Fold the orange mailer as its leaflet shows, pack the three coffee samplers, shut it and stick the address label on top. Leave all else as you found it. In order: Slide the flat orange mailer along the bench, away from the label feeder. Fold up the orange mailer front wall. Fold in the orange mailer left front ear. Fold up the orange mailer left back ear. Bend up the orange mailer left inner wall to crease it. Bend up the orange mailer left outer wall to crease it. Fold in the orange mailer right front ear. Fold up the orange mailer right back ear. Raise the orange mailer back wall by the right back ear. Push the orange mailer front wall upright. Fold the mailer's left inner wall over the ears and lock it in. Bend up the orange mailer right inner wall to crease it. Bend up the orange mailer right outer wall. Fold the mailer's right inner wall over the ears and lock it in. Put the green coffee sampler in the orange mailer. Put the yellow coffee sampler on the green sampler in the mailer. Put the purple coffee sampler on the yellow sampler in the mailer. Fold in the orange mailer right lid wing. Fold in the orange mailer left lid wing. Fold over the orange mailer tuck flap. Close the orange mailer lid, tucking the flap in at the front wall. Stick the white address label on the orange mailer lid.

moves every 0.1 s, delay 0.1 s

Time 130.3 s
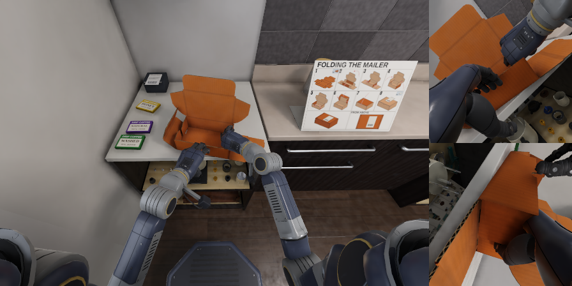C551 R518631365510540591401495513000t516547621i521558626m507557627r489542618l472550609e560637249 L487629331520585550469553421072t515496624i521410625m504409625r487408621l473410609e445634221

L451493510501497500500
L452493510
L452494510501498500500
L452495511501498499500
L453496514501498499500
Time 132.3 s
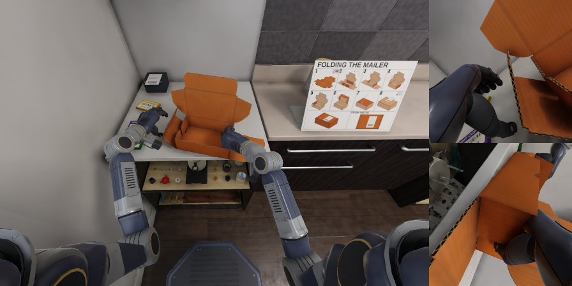C551 R519631365511539591401498513000t516547621i521558627m507557627r489542618l472550609e561637250 L443626377515581557480559422072t515496624i521410625m504409625r487409621l473410609e449635263

R496520501502499503500 L531502493504500499500
L527497494503503500500
L517491497501507500500
L515491498499511500500t500501500
L515492498500513500500
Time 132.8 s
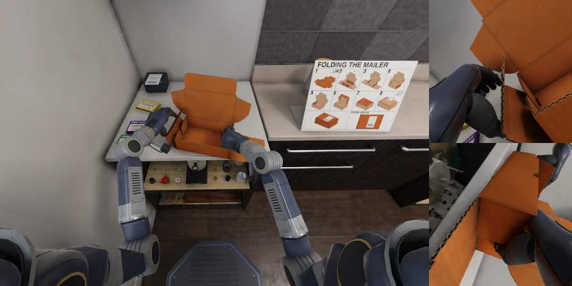C551 R519631365511541590401496514000t516547621i521558627m507557627r489542618l472550609e561637250 L455624374519579559475562425072t515496624i521410625m504409625r487409621l473410609e450636259

L515493497500516500500
L515494497499518500500
L514495497500518500500
L513497497500518500500
L511499498499518500500
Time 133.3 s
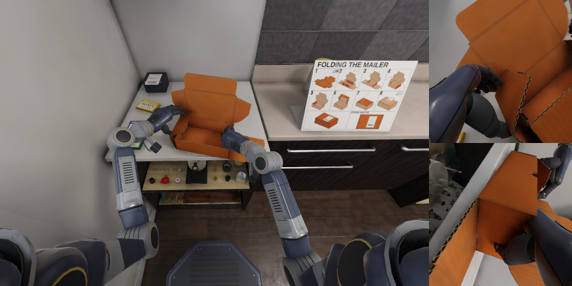C551 R519631365510542590401494514000t516547621i521558626m507557627r489542618l472550609e560637249 L463620372536579550453562437073t514497624i521410625m504409625r487409621l473410609e448634267

L508500499499517500500
L505500500500510500500
Lt502499501
Lt502498501
hold
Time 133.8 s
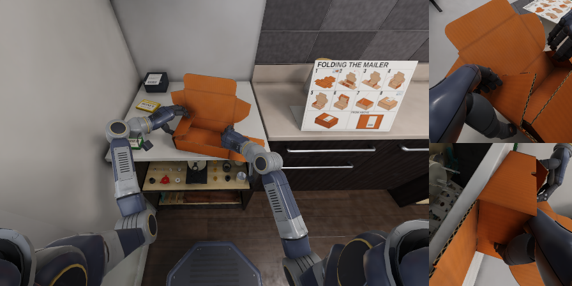C551 R519631365510542590401493514000t516547621i521558626m507557627r489543618l472550609e560637249 L466620371545579542442562447074t514498624i521410625m504409625r487409621l473410609e446631274

Lt503497500
hold
L501501501500502500500t502496500i500505500m500504500r500505500l499504500
L501502502500508500500t501494500i500506500m500505500r500506500l499505500
L502503503500514500500t500494500i500506500m500505500r500506500
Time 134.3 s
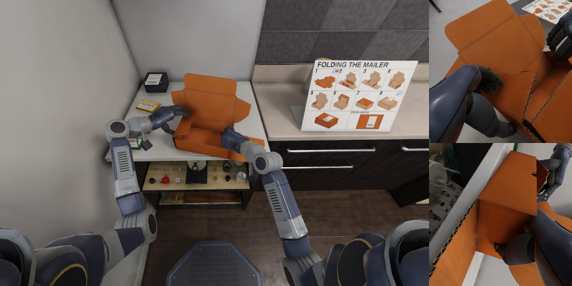C551 R519631365510542590401493514000t516547621i521558626m507557627r489543618l472550609e560637249 L466620371546579541440562449070t515496624i521412625m504411625r487412621l473413610e446631275

L502503503500517500500t500500501i500506500m500505500r500505500
L501503502499517500500t500502500i500506500m500505500r500505500l500504500
L501503502499517500500i500505500m500505500r500505500l500506500
L501502502500517500500t500502499i500505500m500505500r500505500l500506500
L501502502500517500500t500501500i500505500m500505500r500505500l500505500
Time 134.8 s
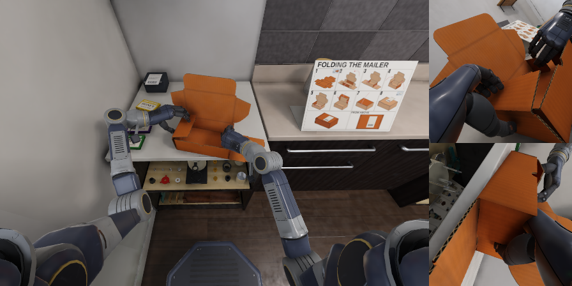C551 R519631365511541590401495514000t516547621i521558626m507557627r489543618l472550609e561637249 L467622371557579524427562470061t515496624i521420625m504419625r488420621l472420609e441623286

L501503502500515501500t500501500i500505500m500505500r500505500l500505500
L502503501503509505500i501500500m500505500r500504500l500506500
L503504501507502509500t500491500i500502500m500501500r500503500l500502500
L503505501509499510500t500490500i500502500
L503505501509499510500
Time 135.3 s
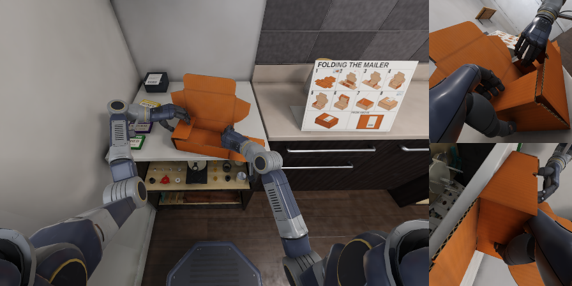C551 R519631365511541590401497514000t516547621i521558626m507557627r489542618l472550609e561637250 L467623372553582519418556488053t515492624i521424625m504425625r488427621l472426609e438617294

L503506502510499510500t501493500i500506500m500504500r500505500l500504500
L503506502511499510500t500494500i500507500
L502506502511500510500t500494500i500507500m500505500r500505500l500505500
L502506502511501509500t500494499i500506499m500504499r500505500l500504500
L501508502511501509500i500507499m500504500l500504500
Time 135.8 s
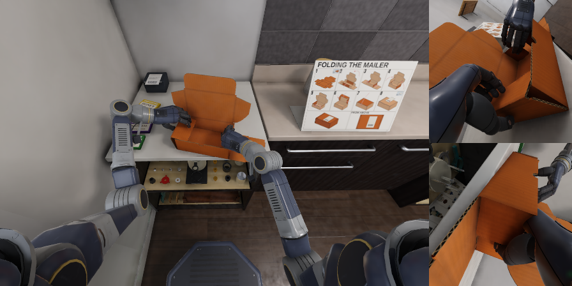C551 R519631365512540591401499514000t516547621i521558626m507557627r489542618l472550609e561637250 L467626373538585537409542497041t515485624i521428626m504429625r488432621l472431609e439620290

L500510503511501509500t500495500i500507499
L500512504511501509500t500496500
L500515505512501510500
L499517506512501510500
L499519506511501510500
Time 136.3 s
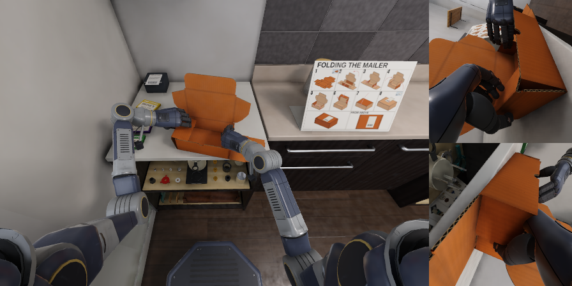C551 R519631366513539591401501514000t517546621i521558626m507556627r489543619l472550609e561637251 L466626374529578556405529509038t515480624i520422626m504431625r488436621l472434609e439624286

L499521507512502511500
L499523508512502511500
L499524509512502510500
L499525509510502510500t500499500i503516499r500501500
L499525509505500509500t500498500i504518499m501502500
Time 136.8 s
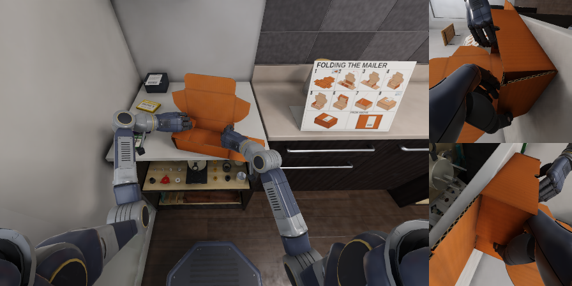C551 R519631366513539591401502513000t517546621i521558626m507556627r488544619l472550609e561637252 L466626376526562574403515522040t515479624i516418626m503431625r488436621l472434609e440627281

Lt500497499
Lt500496499i505520498
Lt500495499m501502499
L499522508
L501518505497498505500t500498500i505517499m501500500r500496501l500497500
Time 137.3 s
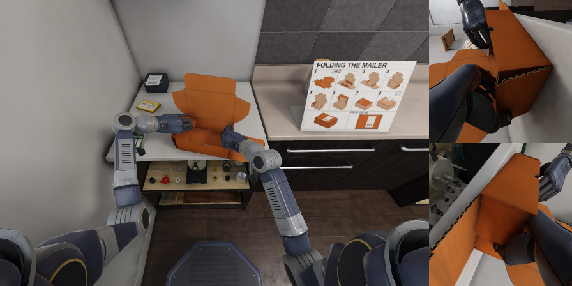C551 R519631367513539591401502513000t517546621i521558626m507556627r488544619l472550609e561637253 L466626376526559576404512524038t516477624i515418626m503432625r488436621l472434609e440628280

L503512502496499504500t500503501i505511500m501495501r500490501l500491500
L503506501492497500500t500506501i505506500m501491501r500489500l500487500
L503501502488495497500i505504500r500490500
L502499501489495496500t500504500i505504499m500495500
L502498500491495496500t500501500i504504499r500497500
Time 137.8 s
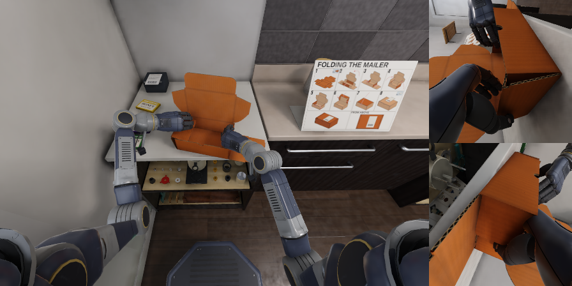C551 R519630365513539591401501514000t517547621i521558626m507557627r488544619l472550609e561637250 L467625375526566570403519518046t515483625i519420626m504424625r488424622l473421609e440627280

L502497500491496495500i503504499
L502497500492496495500i502504500
L502498499492496495500
L503499499492496494500
L503499499492495493500i500501500
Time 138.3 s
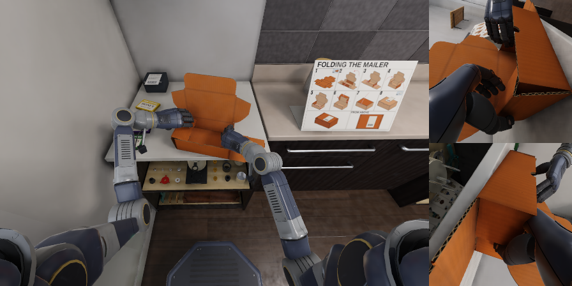C551 R519631365511540591401493515000t516546621i521558626m507557627r488545619l472550609e560637249 L468624374528574562405531506047t515485625i523424625m504423625r488422622l473420609e441627281

L502499499492495494500i499501500
L502500499492496495500t501497499
L502500499492497495500i499500500
L501500499492497495500
L501501499491497496500
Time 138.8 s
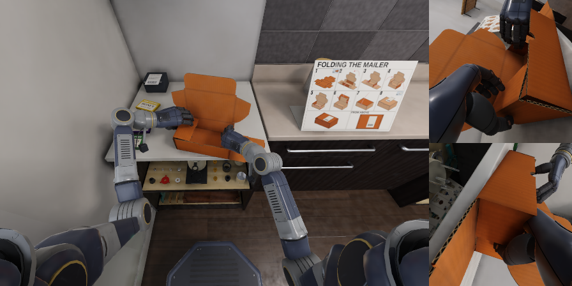C551 R519631365511540591401493515000t516546621i521558626m507557627r488545619l472550609e560637249 L468624373532579552409541494047t514485624i522423625m504423625r488422622l473420609e441626282

L502503500488498500500t502497500
L502505500485498505500
L502507500484498509500i499501500
L503509500485499512500
L503509501488498514500
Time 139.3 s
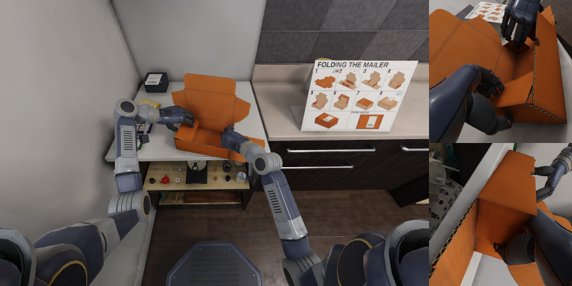C551 R519631365511540591401493515000t516546621i521557626m507557627r488545619l472550609e560637249 L469626371524592532407531480045t515483624i521423625m504422625r488422622l473420609e440623287

L503510501491497515500t502499501
L503509502493498514500i500499500
L503508502495499512500
L502506501497500507500i501499500
hold
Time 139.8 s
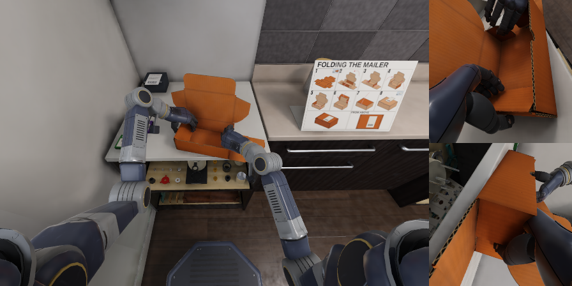C551 R519631365511540591401493515000t516546621i521557626m507557627r488545619l472550609e560637249 L469631371500598519403505475046t515484625i520423625m504422625r488421622l473420609e441618293

hold
L501501500500499500500t500498499i500504500m500504500l500504500
L502501500t500499499i500512500m500500501l500512500
L502501500i500512500l500512500
L501501500i500505500m500501500l500504500
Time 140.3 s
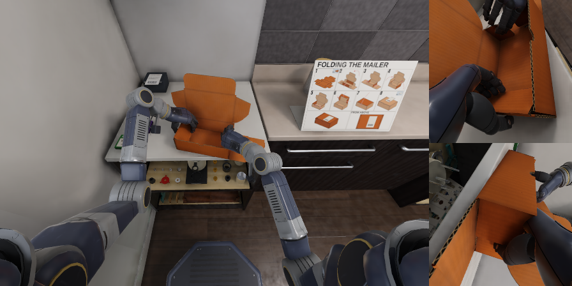C551 R519631365511540591401493515000t516546621i521557626m507557627r488545619l472550609e560637249 L469631371499598518404504474043t514484624i521430625m504423626r488422622l472428609e441618293

L500501501503504501500t502483498i499502499m500505499r500502500l500498500
L499501501506509501500t503468492i499509496m500509497r500504499
L499501502509511501500t504460487i499516494m500511497r500505499l500499500
L501501503511511501500t503466488r500505499l500502500
L503501502512511500500t504469488i500516495m500510498r500504500
